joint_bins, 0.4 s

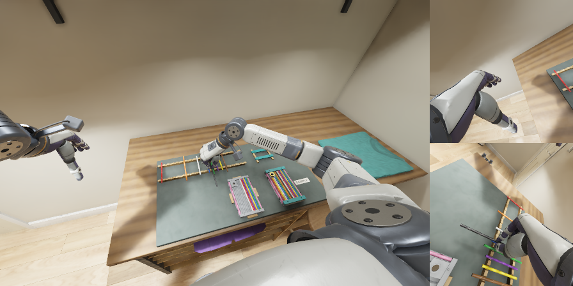R joints 40 51 -49 104 79 -65 -38, 500 -190 870, 4 -5 -100, 27 96 -4, 0, tips 15 37 125, 17 54 126, 6 44 72, -10 41 64, -21 40 58. L joints 89 55 -80 118 61 -82 64, 546 200 1069, 0 0 -100, -100 0 0, 96, tips 15 12 123, 21 -106 124, 4 -106 125, -13 -107 122, -28 -104 102. Torso joints 717. Base. Camera 123 -35 1430, 64 -30 -71, -42 -91 0

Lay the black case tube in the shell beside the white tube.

91 183 138 180 126 156 136 0 128 128 128 128 128 128 128 128 128 128 128 128 128 128 128 128 128 128 128 128 128 128 255 128 128 128 128 128 128 128 128 128 128 128 128 128 128 128 128 128 128 128
